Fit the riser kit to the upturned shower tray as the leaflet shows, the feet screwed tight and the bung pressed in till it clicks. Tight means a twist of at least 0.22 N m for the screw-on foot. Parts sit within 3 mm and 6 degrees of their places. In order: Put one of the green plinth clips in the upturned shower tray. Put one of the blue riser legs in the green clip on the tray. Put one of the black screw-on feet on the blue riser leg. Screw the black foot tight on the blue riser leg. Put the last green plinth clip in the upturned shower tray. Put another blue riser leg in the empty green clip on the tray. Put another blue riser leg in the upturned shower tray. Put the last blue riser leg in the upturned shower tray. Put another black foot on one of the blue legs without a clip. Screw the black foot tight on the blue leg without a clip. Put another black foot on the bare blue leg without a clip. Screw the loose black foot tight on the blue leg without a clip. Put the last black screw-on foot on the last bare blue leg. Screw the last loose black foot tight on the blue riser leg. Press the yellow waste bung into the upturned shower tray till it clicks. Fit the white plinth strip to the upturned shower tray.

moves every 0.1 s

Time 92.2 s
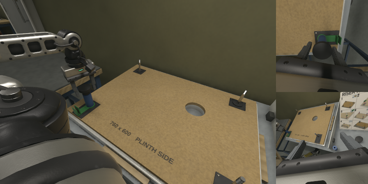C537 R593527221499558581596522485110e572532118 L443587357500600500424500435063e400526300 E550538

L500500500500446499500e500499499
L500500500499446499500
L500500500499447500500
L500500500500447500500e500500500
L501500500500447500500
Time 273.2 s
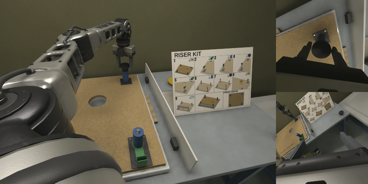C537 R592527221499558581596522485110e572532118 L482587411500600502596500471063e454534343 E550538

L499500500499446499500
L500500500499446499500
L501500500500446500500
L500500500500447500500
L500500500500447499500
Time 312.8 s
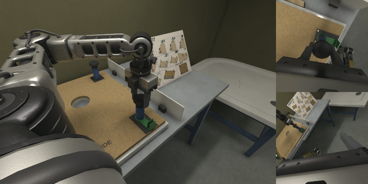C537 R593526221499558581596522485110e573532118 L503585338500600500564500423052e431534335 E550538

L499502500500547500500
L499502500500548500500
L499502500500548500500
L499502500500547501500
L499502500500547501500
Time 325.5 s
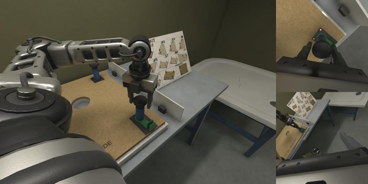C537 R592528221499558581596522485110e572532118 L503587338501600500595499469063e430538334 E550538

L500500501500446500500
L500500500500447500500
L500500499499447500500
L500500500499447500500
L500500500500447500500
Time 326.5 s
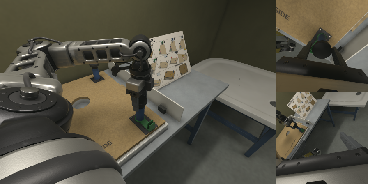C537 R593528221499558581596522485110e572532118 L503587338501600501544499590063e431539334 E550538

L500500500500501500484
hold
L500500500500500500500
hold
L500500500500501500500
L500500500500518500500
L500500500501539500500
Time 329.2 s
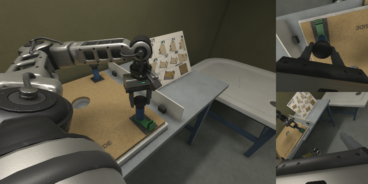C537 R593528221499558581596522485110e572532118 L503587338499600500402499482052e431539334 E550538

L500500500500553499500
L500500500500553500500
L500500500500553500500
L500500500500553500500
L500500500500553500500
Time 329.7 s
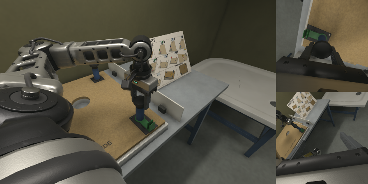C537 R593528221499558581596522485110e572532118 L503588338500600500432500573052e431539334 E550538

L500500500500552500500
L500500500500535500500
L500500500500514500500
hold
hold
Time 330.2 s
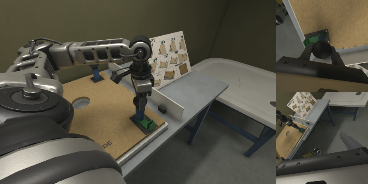C537 R593528221499558581596522485110e572532118 L503588338500600500477500597052e431539334 E550538

L500500500500500500514
L500500500500500500511
hold
hold
L500500500500491500500
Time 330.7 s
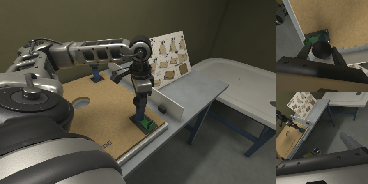C537 R593528221499558581596522485110e572532118 L503588338500600500477500597063e431539334 E550538

L500500500500471500500
L500500500500454500500
L500500500500448499500
L500500500500447499500
L500500500500446500500
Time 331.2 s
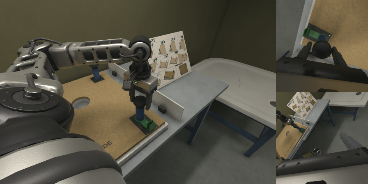C537 R593528221499558581596522485110e572532118 L503588338501600501415500552063e431539334 E550538

L500500500500446500500
L500500500500447500500
L500500500500447500500e499497501
L500500500500446499500
L500500500500446499500
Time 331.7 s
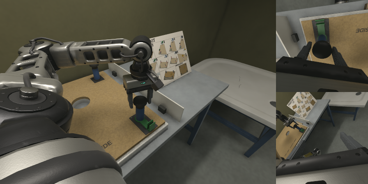C537 R593528221499558581596522485110e572532118 L503588338500600501411500455063e431539334 E550538

L500500500499447500500
L500500500499447500500
L500500500500446500500
L500500500500446500500
L500500500500447499500
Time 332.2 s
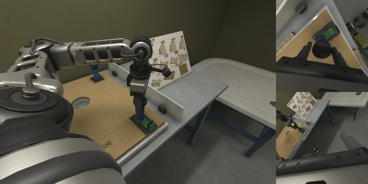C537 R593528221499558581596522485110e572532118 L503588338499600500491500400063e431539334 E550538

L500500500500447499500
L500500500500447500500
L500500500500447500500
L500500500500446500500
L500500500500446500500
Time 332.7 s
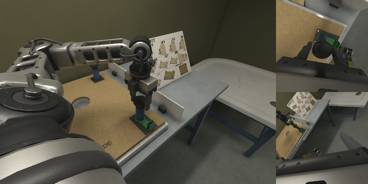C537 R593528221499558581596522485110e572532118 L503588338500600500572500431063e431539334 E550538

L500500500500447500500
L500500500500447500500
L500500500500447500500
L500500500500447499500
L500500500500446499500e499496500
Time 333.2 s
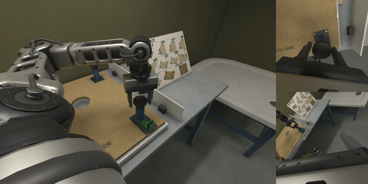C537 R593528221499558581596522485110e572532118 L503588338501600500594499534063e431540334 E550538

L500500500499446500500
L500500500499447500500
L500500500500455500500
L500500500500475500500
hold
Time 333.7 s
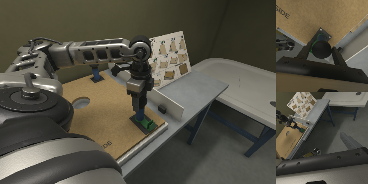C537 R593528221499558581596522485110e572532118 L503588338500600500539499592063e431539334 E550538

hold
L500500500500501500484
hold
hold
hold
L500500500500501500494
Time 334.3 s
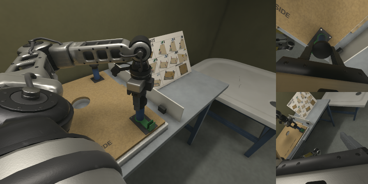C537 R593528221499558581596522485110e572532118 L503588338500600500539500592052e431539334 E550538

L500500500500518500500
L500500500501539500500
L500500500501551500500
L500500500501553500500
L500500500501553500500
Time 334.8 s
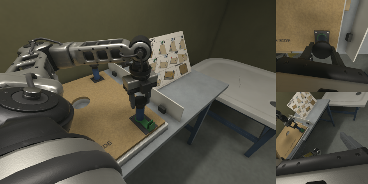C537 R593528221499558581596522485110e572532118 L503588338500600500593500537052e431539334 E550538

L500500500500554500500
L500500500500554500500
L500500500500554500500
L500500500500554500500
L500500500501553500500
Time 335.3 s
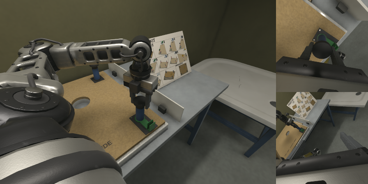C537 R593528221499558581596522485110e572532118 L503588338500600500581500441052e431540334 E550538

L500500500501553500500
L500500500500554500500
L500500500500554500500
L500500500501553500500e499495501
L500500500501553500500
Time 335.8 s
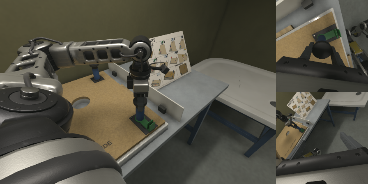C537 R593528221499558581596522485110e572532118 L503588338500600499493499400052e431539334 E550538

L500500500501554500500
L500500500501554500500
L500500500501554500500
L500500500501554499500
L500500500501553499500
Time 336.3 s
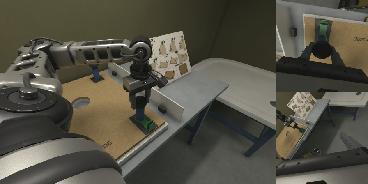C537 R593528221499558581596522485110e572532118 L503588338500600499412499453052e431539334 E550538

L500500500501553499500
L500500500501554499500
L500500500500554499500
L500500500500553499500
L500500500500553499500
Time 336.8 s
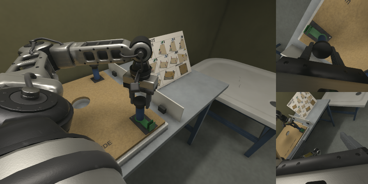C537 R593528221499558581596522485110e572532118 L503588338500600500413500549052e431539334 E550538

L500500500500554499500
L500500500500554500500
L500500500500552500500
L500500500500535500500
L500500500500514500500
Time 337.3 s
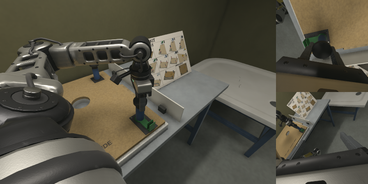C537 R593528221499558581596522485110e572532118 L503588338500600500477500597052e431539334 E550538

hold
hold
L500500500500500500514
L500500500500500500511
hold
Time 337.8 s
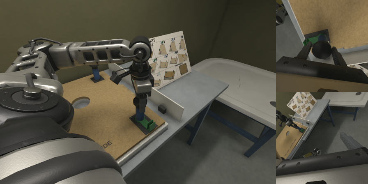C537 R593528221499558581596522485110e572532118 L503588338500600500478500597063e431539334 E550538

hold
L500500500500492500500
L500500500500471500500
L500500500500454500500
L500500500500448500500
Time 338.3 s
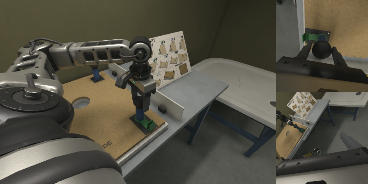C537 R593528221499558581596522485110e572532118 L503588338500600501442500582063e431539334 E550538

L500500500500447499500
L500500500500446499500
L500500500499446500500
L500500500499447500500
L500500500500447500500e499496501
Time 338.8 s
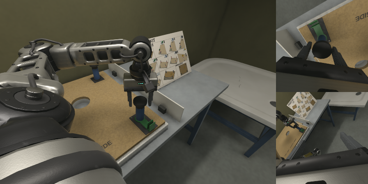C537 R593528221499558581596522485110e572532118 L503588338500600500401500485063e431540334 E550538

L500499500500447500500
L500499500500447499500
L500501500500446499500
L500500500500446500500
L500500500499447500500
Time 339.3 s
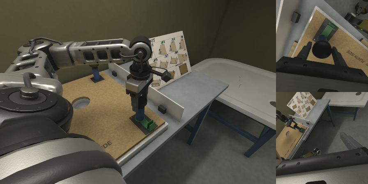C537 R593528221499558581596522485110e572532118 L503588338500600500460500408063e431539334 E550538

L500500500500447499500
L500500500500447500500
L500500500500447500500
L500500500500447500500
L500500500500446500500
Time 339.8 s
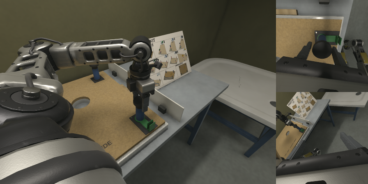C537 R593528221499558581596522485110e572532118 L503588338500600501556501417063e431539334 E550538

L500500500500446499500
L500500500500447499500
L500500500499447500500
L500500500499447500500
L500500500500447500500
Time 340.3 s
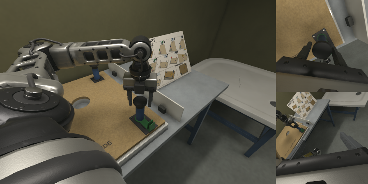C537 R593528221499558581596522485110e572532118 L503588338500600500600500503063e431539334 E550538

L500500500500447500500
L500500500500447500500
L500500500500446500500
L500500500500446500500
L500500500500455500500e500496501
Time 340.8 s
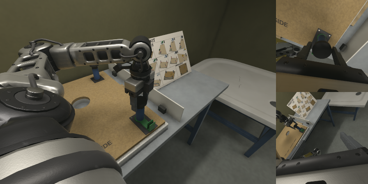C537 R593528221499558581596522485110e572532118 L503588338500600501552500585063e431540334 E550538

L500500500500476500500
L500500500500493499500
hold
hold
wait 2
L501500500
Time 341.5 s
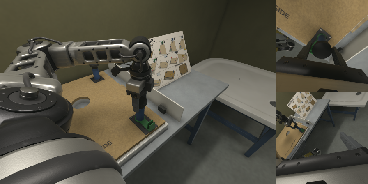C537 R593528221499558581596522485110e572532118 L503588338501600501541499591063e430539334 E550538

hold
hold
L500499501
hold
L500500500500500500481
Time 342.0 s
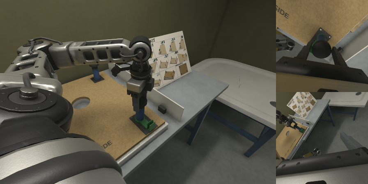C537 R593528221499558581596522485110e572532118 L503588338501600501541499591063e431539334 E550538

hold
hold
L500500501500500500500
L500500501500501500500
L500500501500518500500
L500500501500540500490
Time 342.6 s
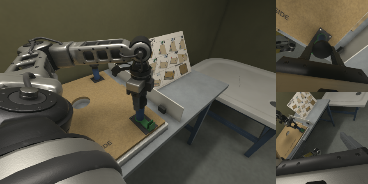C537 R593528221499558581596522485110e572532118 L503588338500600500550500586052e431539334 E550538

L500500501501551501500
L500500501501553501500
L500500501501554500500
L500500501500554500500
L500500501501554501500
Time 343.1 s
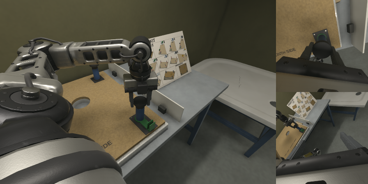C537 R593528221499558581596522485110e572532118 L503588338500600500599500516052e431539334 E550538

L501500501501554501500
L501500501501554501500
L501500501501554501500
L501500501501554501500
L501500501502554501500
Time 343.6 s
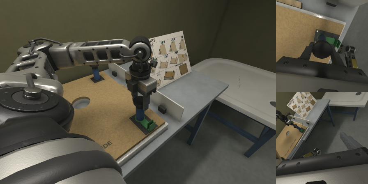C537 R593528221499558581596522485110e572532118 L503588338501600500558499418052e431539334 E550538

L501500501502554500500
L501500501502554500500
L501500501502554500500
L501500501502554500500
L501500501502554500500
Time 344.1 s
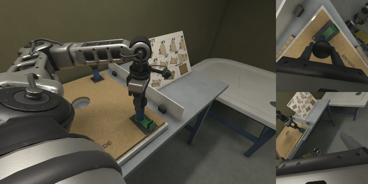C537 R593528221499558581596522485110e572532118 L503588338500600499462499408052e431540334 E550538

L501500501502553499500
L501500501502553499500
L501500501502554499500
L501500501501554498500e497495499
L501500501501553498500
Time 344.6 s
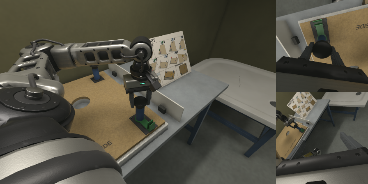C537 R593528221499558581596522485110e571532118 L503588338499600500401499483052e431540335 E550538

L501500500501554498500
L501500500500554498500
L500500500500487500500
hold
hold
